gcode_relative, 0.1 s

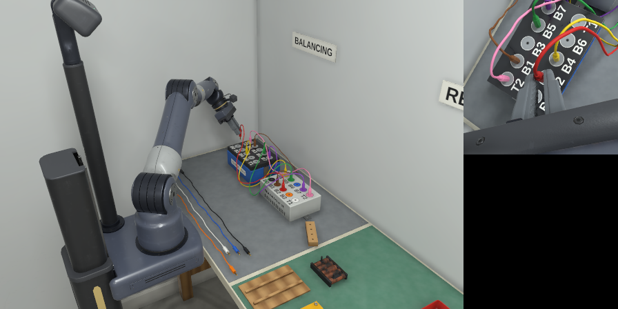R 568 390 183, 37 -40 -84, -73 -68 0, 11. Base. Camera -210 -995 966, 41 77 -49, 87 -49 -4

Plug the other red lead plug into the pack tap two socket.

G91 G1 X0.3 Y0.0 Z-9.5 A0.0 B0.0 C0.0 S0.3
